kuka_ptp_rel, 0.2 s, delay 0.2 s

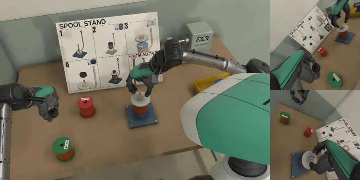R joints 104 19 -62 101 67 -87 35, 536 70 141, 0 0 -100, 76 65 0, 33, tips 15 24 124, 23 72 125, 6 72 125, -10 40 66, -21 39 59. L joints 141 81 -96 97 109 -79 -16, 535 374 187, 0 -1 -100, -82 57 -1, 14, tips 14 -26 124, 15 -67 125, 6 -45 62, -10 -43 56, -22 -42 51. Torso joints 105. Base. Camera -39 310 795, 65 -25 -72, -40 -91 -5

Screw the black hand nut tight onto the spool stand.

R: PTP_REL {A1 -0.09, A2 2.72, A3 1.74, A4 2.11, A5 1.58, A6 -1.25, A7 -0.76}
R: GRIP(37.4)
L: PTP_REL {A1 0.02, A2 -0.02, A3 0.01, A4 0.03, A5 -0.02, A6 -0.01, A7 0.06}
L: GRIP(0.3)
